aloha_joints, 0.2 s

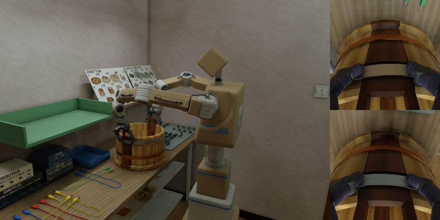R joints 105 12 -115 70 -58 28 -22, 486 -110 186, 1 28 -96, -100 6 1, 60, tips 0 -39 146, 0 38 147. L joints 104 21 -118 60 -64 36 -49, 506 219 186, -2 -29 -96, 100 -7 0, 61, tips 0 39 146, 0 -38 147. Torso joints 546. Base. Camera -226 1398 716, 37 -90 -24, -92 -39 2
[1.818, 0.360, -2.066, 1.042, -1.117, 0.625, -0.859, 0.48, 0.000, 0.039, 0.146, 0.000, -0.038, 0.147, 1.838, 0.209, -2.014, 1.228, -1.006, 0.483, -0.376, 0.48, 0.000, -0.039, 0.146, 0.000, 0.038, 0.147, 0.546, 0.000, 0.000, 0.000]

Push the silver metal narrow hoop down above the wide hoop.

[1.797, 0.362, -2.050, 1.051, -1.096, 0.608, -0.845, 0.36, 0.000, 0.037, 0.146, 0.000, -0.035, 0.147, 1.817, 0.205, -2.006, 1.228, -0.984, 0.461, -0.364, 0.36, 0.000, -0.037, 0.146, 0.000, 0.034, 0.147, 0.546, 0.000, 0.000, 0.000]
